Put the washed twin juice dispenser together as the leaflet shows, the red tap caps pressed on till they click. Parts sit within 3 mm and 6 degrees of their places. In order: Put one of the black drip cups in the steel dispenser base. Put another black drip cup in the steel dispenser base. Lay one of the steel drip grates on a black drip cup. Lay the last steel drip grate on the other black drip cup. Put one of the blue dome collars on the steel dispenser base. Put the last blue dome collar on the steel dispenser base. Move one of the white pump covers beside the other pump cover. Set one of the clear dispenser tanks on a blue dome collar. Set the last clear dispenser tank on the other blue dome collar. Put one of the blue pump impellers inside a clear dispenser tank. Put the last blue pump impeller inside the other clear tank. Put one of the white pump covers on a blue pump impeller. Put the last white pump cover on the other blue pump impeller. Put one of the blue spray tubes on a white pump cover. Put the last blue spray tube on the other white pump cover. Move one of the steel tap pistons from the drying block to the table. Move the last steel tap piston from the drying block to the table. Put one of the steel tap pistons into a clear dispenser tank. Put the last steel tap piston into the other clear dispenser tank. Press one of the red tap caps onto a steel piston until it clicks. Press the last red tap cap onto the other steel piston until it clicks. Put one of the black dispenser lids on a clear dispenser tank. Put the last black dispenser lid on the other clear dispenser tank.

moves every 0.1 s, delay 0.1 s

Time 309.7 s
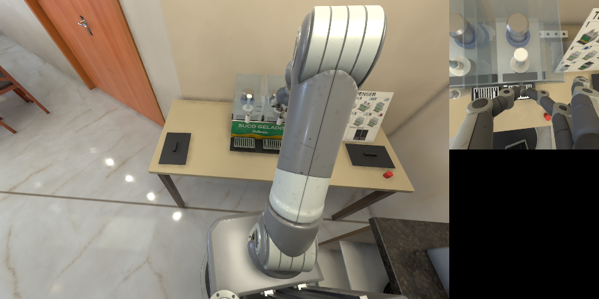C555 R573658419513593536598494481008t500482675i530603673m500513677r470604673e539535319

hold
hold
R500504500
hold
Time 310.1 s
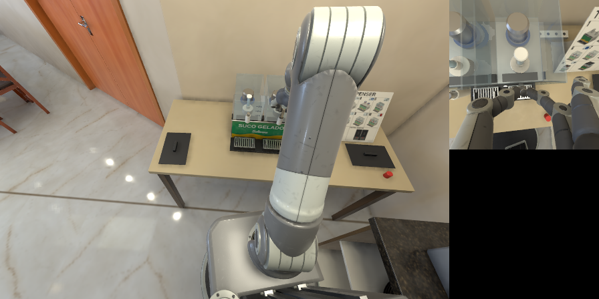C555 R573658419513592536598494481008t500482675i530603673m500513677r470604673e539536319

R500504500
R500509500
R500515500
R500520499
R500524499
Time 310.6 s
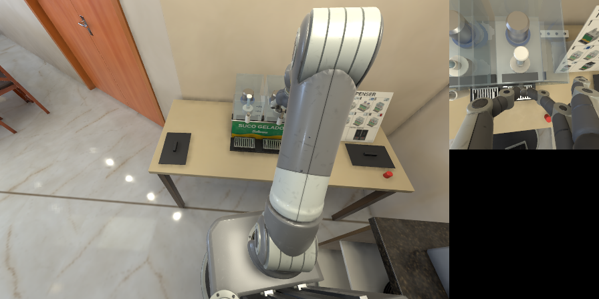C555 R573661420513592536598494481008t500482674i530603673m500514677r470604673e540537321

R500522500
R500518499
R500516499
R500514500
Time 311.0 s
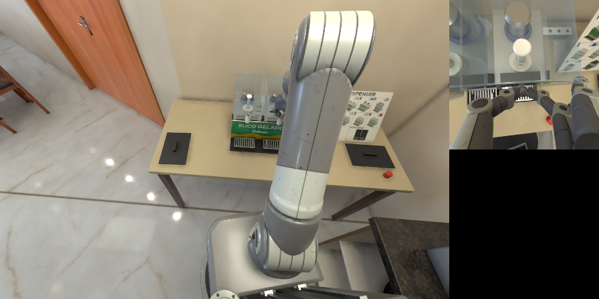C555 R573667419513592537598494481008t500482674i530603673m500514677r470604673e540539324

R500511500
hold
R501504499
R501501499
